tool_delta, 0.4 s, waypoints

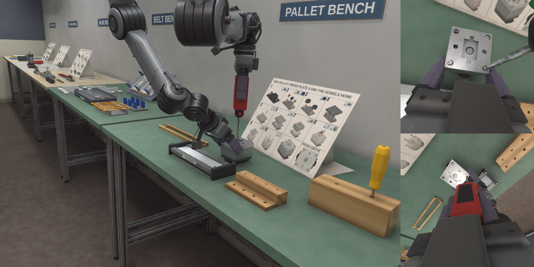R 135 161 983, 0 100 0, -6 0 -100, 46. L 114 344 1006, 57 71 42, 59 0 -81, 80. Base. Camera 408, 1 29 96, 100 -4 0

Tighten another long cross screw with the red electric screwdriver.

R473465498500500506490 L500500500500500500490
